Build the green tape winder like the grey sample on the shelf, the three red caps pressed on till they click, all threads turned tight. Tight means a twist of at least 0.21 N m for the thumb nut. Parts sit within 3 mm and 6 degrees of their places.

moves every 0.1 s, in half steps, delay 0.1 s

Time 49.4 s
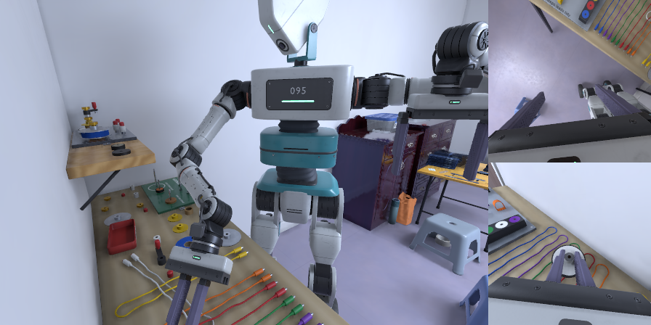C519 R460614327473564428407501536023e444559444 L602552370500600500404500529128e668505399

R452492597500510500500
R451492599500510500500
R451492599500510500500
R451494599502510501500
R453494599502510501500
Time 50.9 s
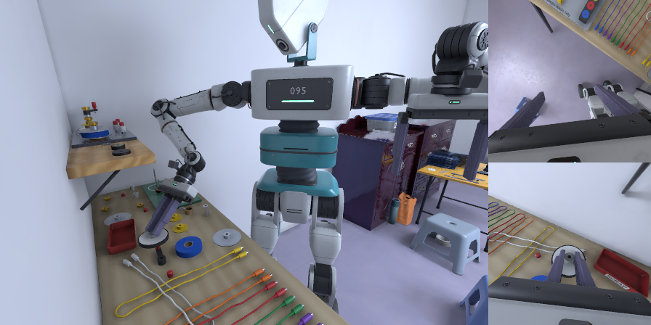C519 R422606409455564438419500559023e416517501 L602552370500600500404500529128e668505399

R461490601500510500500
R459488600500512500500
R459488600500512500500
R458488602502510501500
R460488603502510501500
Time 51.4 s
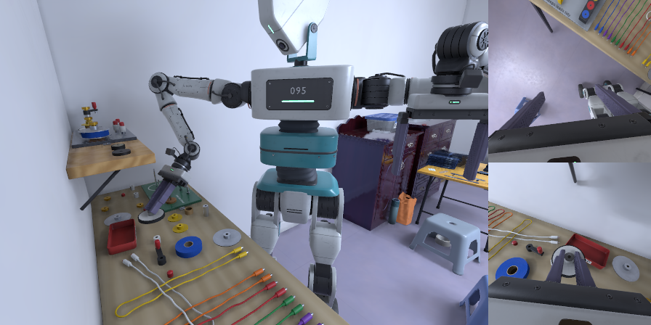C519 R412604434450564442425501566023e418497502 L602552370500600500404500529128e668505399

R463488602500512500500
R463488602500512500500
R463488602500510500500
R463486602500510500500
R464486603502510501500
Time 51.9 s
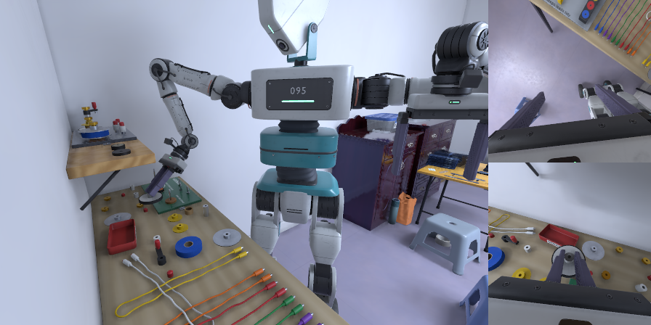C519 R402600463445564447431501572023e421484501 L602552370500600500404500529128e668505399

R464486603502510501500
R466486604500512500500
R467484602500512500500
R467486602500512500500
R468486605502510501500
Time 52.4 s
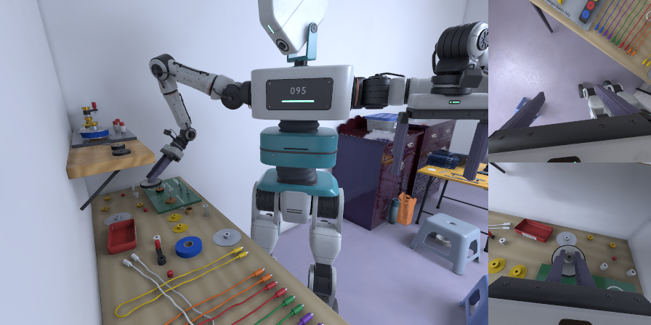C519 R392596494439564453439501579023e421483500 L602552370500600500404500529128e668505399

R468486605501510503500
R469486603500512500500
R471488604500512500500
R474492597502510501500
R477496583502510501500
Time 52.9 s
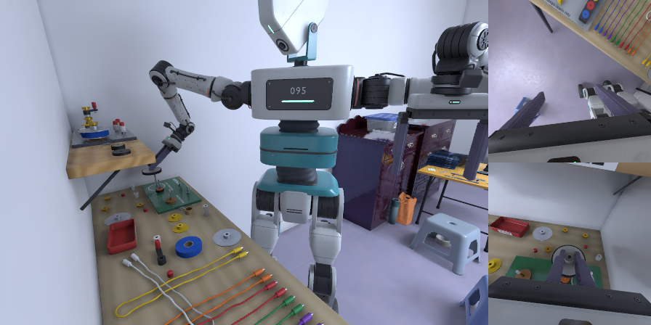C519 R384592523436564458447501584023e419493503 L602552370500600500404500529128e668505399

R483504559502508501500
R491510534501506503500
R496508516
hold
hold
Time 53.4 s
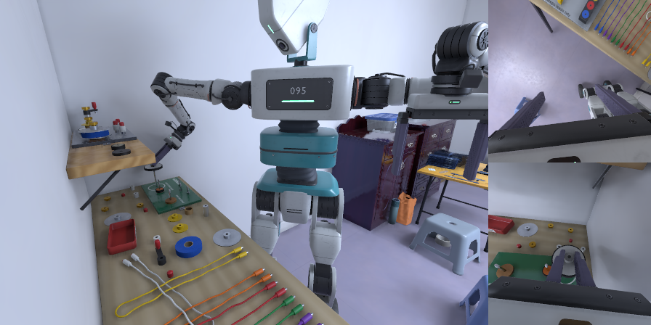C519 R380593534433564462451500587023e418500505 L602552370500600500404500529128e668505399

hold
R501504498
R501506498
R501508498
R501510498
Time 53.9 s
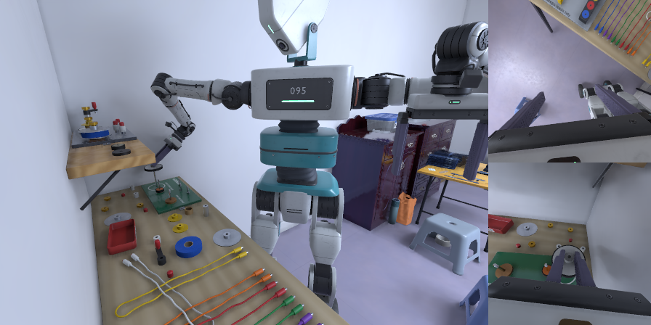C519 R381595534433564462451500587023e418500505 L602552370500600500404500529128e668505399

R500514500
R500516500
R500518500
R500516500
R500510500
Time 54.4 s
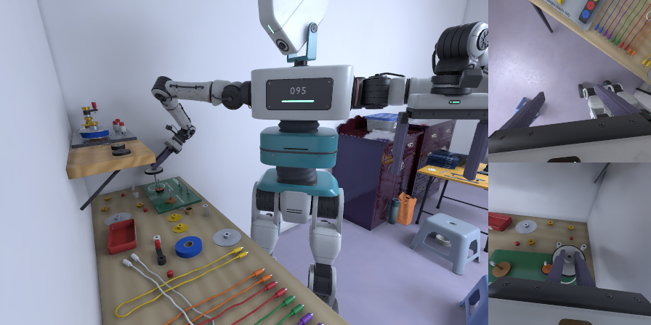C519 R381598534433564462451500587023e418504506 L602552370500600500404500529128e668505399

hold
hold
R500502500
R499498502
hold
hold
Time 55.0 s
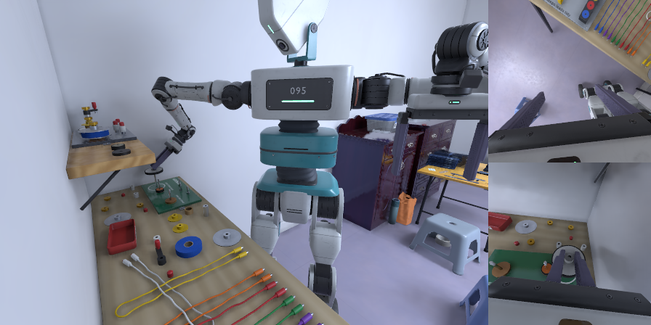C519 R380598534433564462451500587023e418504505 L602552370500600500404500529128e668505399

R500500500
R500504500
R500506500
R500508500
hold
hold
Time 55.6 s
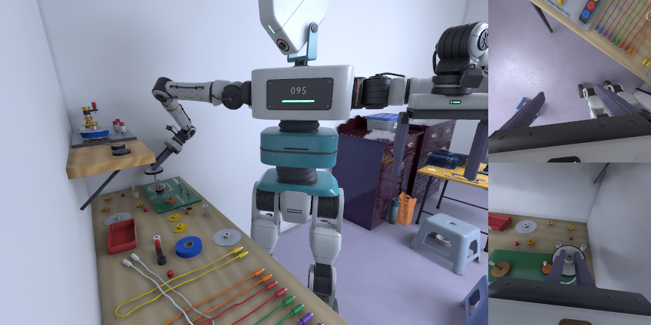C519 R380598534433563462451500587023e418504506 L602552369500600500404500529128e668505399

R501502498
R501498498
hold
hold
R502500501
R500504500
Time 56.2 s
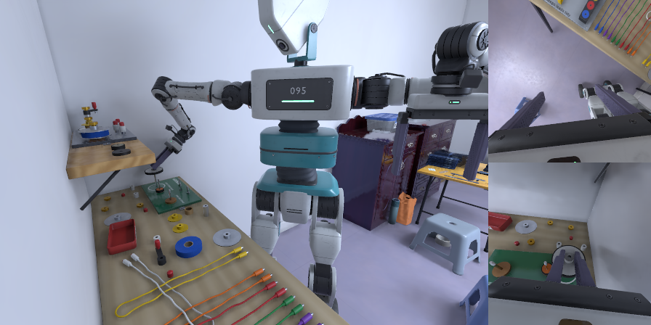C519 R381598534433564462451500587023e418503505 L602552370500600500404500529128e668505399

R500506500
R500506500
hold
hold
hold
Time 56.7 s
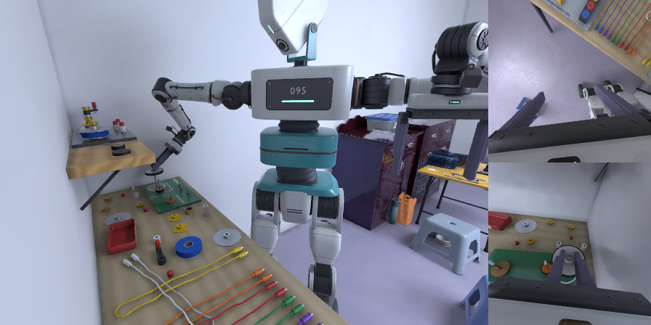C519 R381599534433564462451500587023e418504506 L602552370500600500404500529128e668505399

R500516500
R500534500
R500552500
R500562500
R500564500
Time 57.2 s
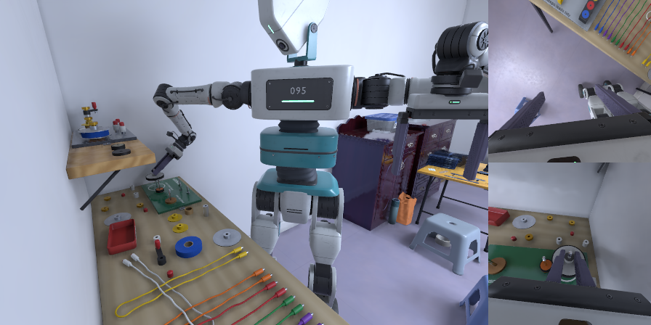C519 R381610534433564462451500587023e418514507 L602552370500600500404500529128e668505399

R500558500
R502542501
R502526501501502498512
R500512500
R501504498500500500500
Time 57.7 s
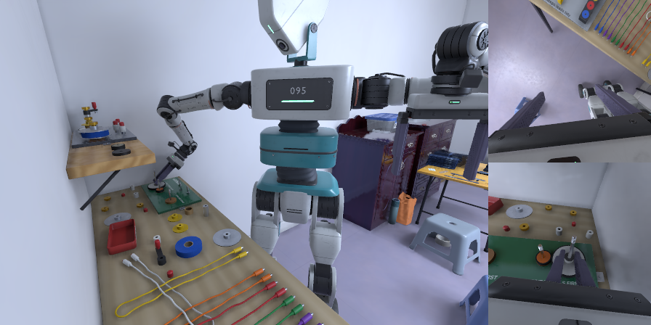C519 R381620534433564463451500587023e419522508 L602552370500600500404500529128e668505399

hold
hold
hold
R499480502
R498456499
R496428495500498500503
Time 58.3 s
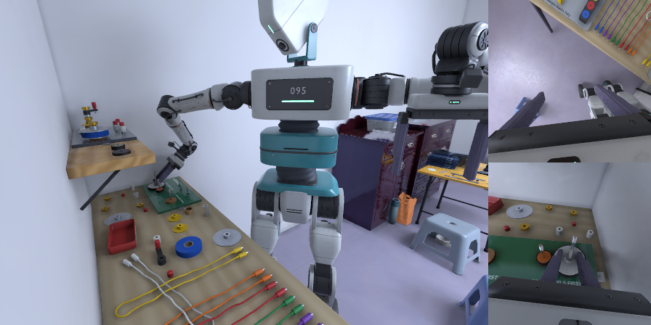C519 R381619534433564463451500587035e419521508 L602552370500600500404500529128e668505399

R492410489
R486408475501496498500
R482420457501492498500
R481450436499488497500
R486482418500486496500
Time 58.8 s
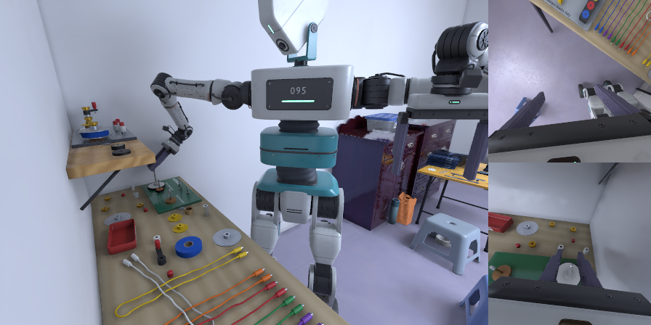C519 R377595527435565461448499585038e419494503 L602552370500600500404500529128e668505399

R497510406503484495500
R507530400505482496500
R519540399504480493500
R528544402504480493500
R536544404505480494500
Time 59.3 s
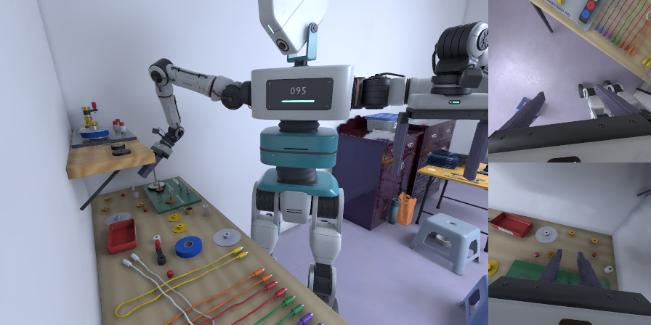C519 R379601500446569453435500576038e420486500 L602552370500600500404500529128e668505399

R543542405505480494500
R548536408505480494500
R552534408505480494500
R552530408505478494500
R557526408505478494500
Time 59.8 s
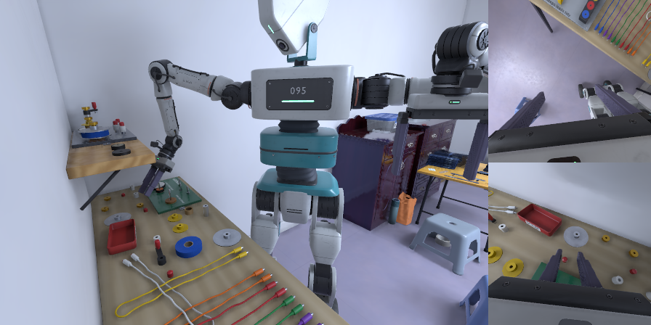C519 R390611477457574448423500564038e420486500 L602552370500600500404500529128e668505399

R559522409507480495500
R559518409507480495500
R558512406507478495500
R558508406506478497500
R555506407506480497500
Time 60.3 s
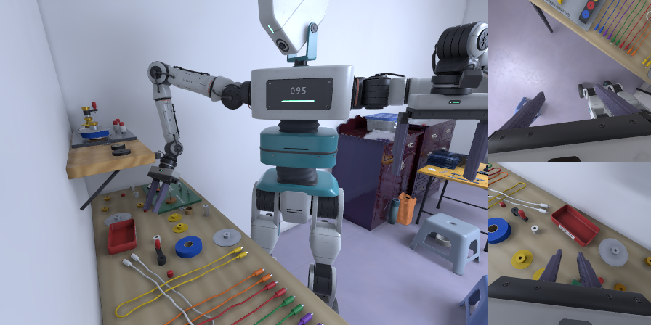C519 R406616451472579446412500547038e419489499 L602552370500600500404500529128e668505399

R552504408506480497500
R546504411504480497500
R539506421503484499500
R524508445502488501500
R513510466500492500500
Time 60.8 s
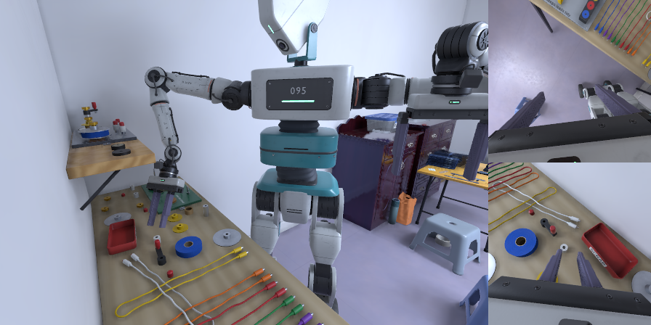C519 R420618425483583447405500530038e416497494 L602552370500600500404500529128e668505399

R505506482
hold
hold
hold
R496516491
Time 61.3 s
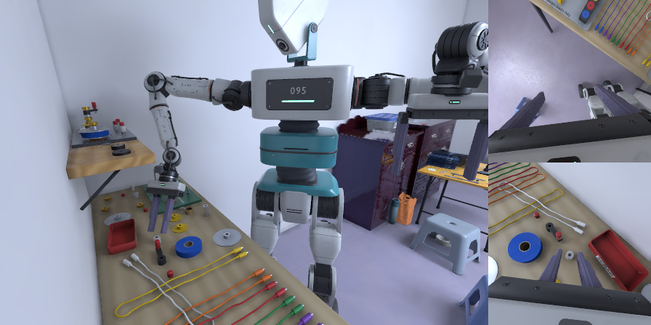C519 R421619422485583446404500527038e416499494 L602552370500600500404500529128e668505399

R493530483e495540504
R494532486e496540507
R497524494e501536516
R499512497
hold
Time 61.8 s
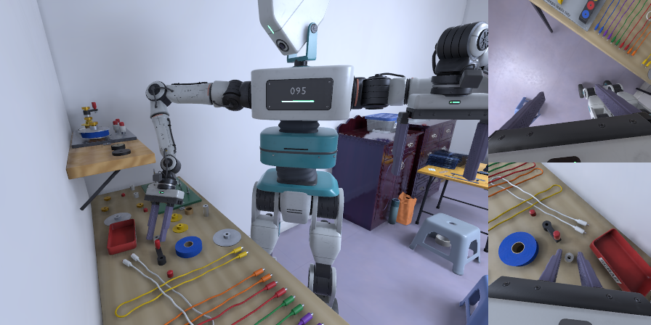C519 R420626419485583446404500527038e415509497 L602552370500600500404500529128e668505399

hold
R499500502501498498474
R500500500
R500500500500500500500
hold
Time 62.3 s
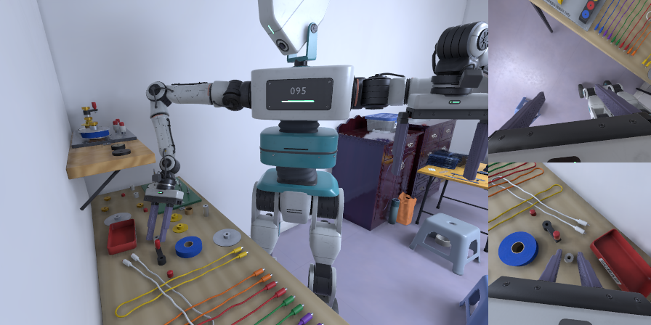C519 R420626419486583446404501527038e415508497 L602552370500600500404500529128e668505399

hold
hold
hold
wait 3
R501486503
R502472513
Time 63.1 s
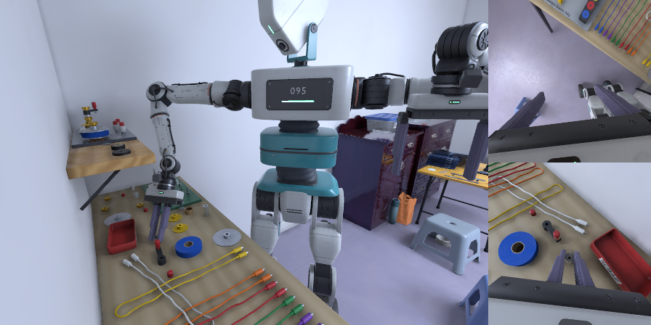C519 R420626420485583446404501527020e415507496 L602552370500600500404500529128e668505399

R504472540
R505478568
R507484587
R509490599
R511492605
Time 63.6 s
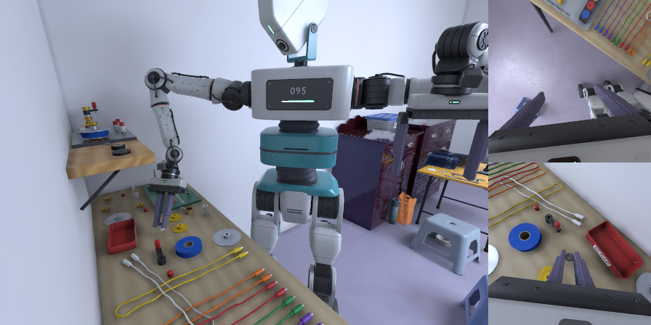C519 R421619436485583446404500527020e417493497 L602552370500600500404500529128e668505399

R510492607
R511492605
R510490602
R510486602
R510484602
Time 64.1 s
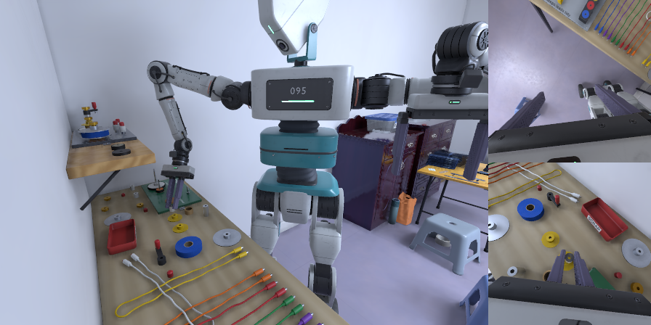C519 R424616464485583446404501527020e420486498 L602552370500600500404500529128e668505399

R510484602
R508484601
R509482599
R510482598502500501490
R508486590
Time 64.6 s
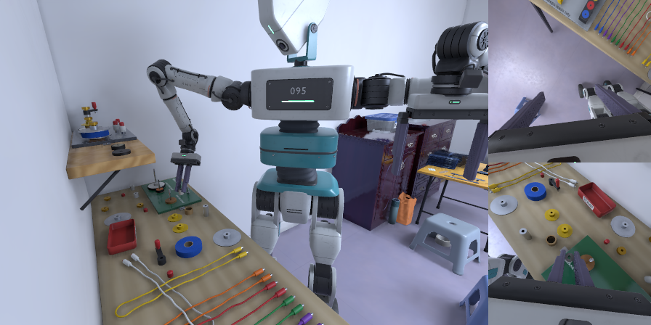C519 R426612489486583446404501527020e419488498 L602552370500600500404500529128e668505399

R507492578
R504502554
R503510529
R501510512
hold
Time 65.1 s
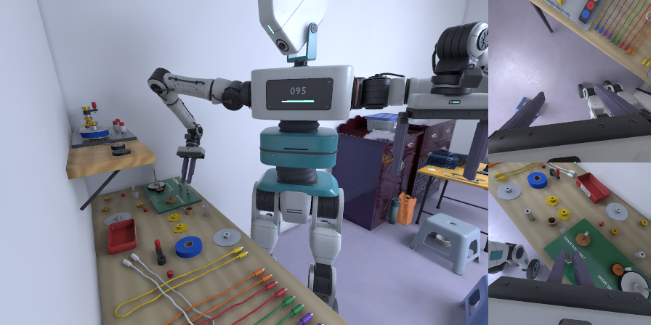C519 R428610507485583446404500527020e418496500 L602552370500600500404500529128e668505399

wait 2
R500500500
hold
R500504500
R500508500
R500510500
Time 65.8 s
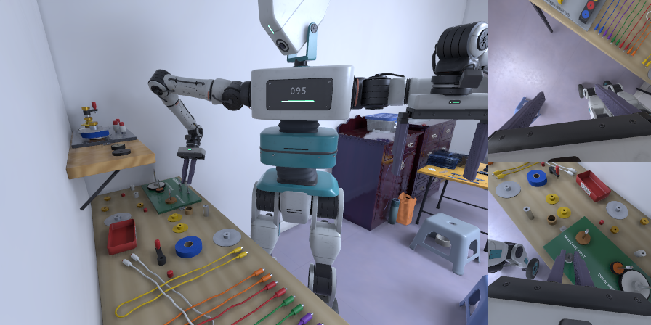C519 R428612508485583447404500527020e417497501 L602552370500600500404500529128e668505399

R500512500
R500514500
R500516500
R500518500
R500518500
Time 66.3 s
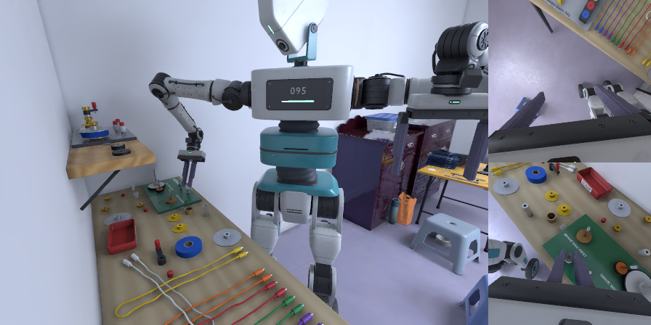C519 R428615508485583446404500527020e417500502 L602552370500600500404500529128e668505399

hold
R500502500
R500500500
hold
R500502500
R500508500
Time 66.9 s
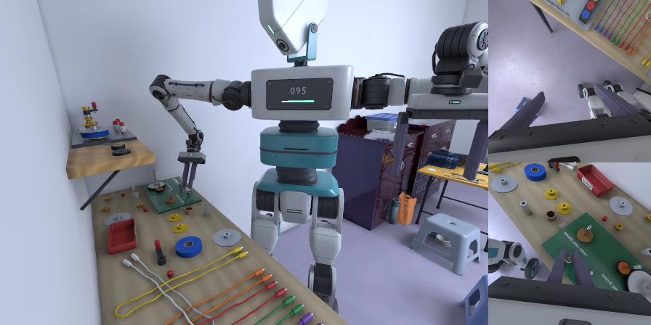C519 R428617508485583447404500527020e417502503 L602552370500600500404500529128e668505399

R500514500
R500514500
R500512500500500500513
R500508500
hold
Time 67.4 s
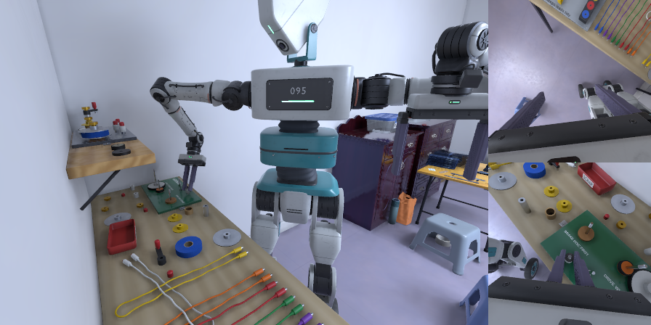C519 R428620508485583446404500527020e417504503 L602552370500600500404500529128e668505399

hold
hold
hold
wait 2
R502484505498502499500
R505470512497506501500
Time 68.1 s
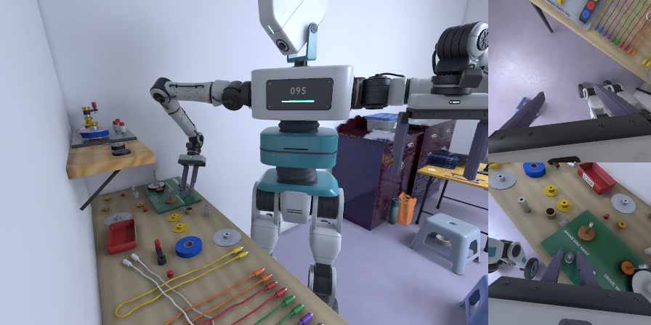C519 R428621508485583446404500527033e417505504 L602552370500600500404500529128e668505399

R508464531495514502500
R507468547492522503505
R491478552491528504500
R471488548493532505500
R445494537496534503500
